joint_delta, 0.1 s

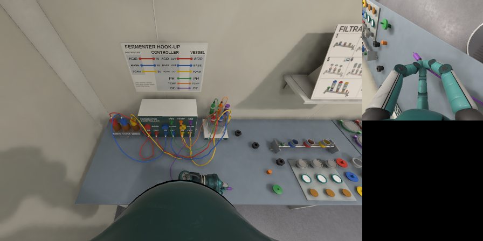R joints 6 -14 93 -83 -87 -79, 267 -227 68, -4 -67 -74, 6 74 -67, 0, tips 0 -5 153, 6 4 153, -7 4 153. Torso joints 831. Base. Camera 106 -1 869, 61 -1 -79, -1 -100 0

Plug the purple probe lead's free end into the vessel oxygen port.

R500501499500500500526t500522485i473484478m527485479 B501500498
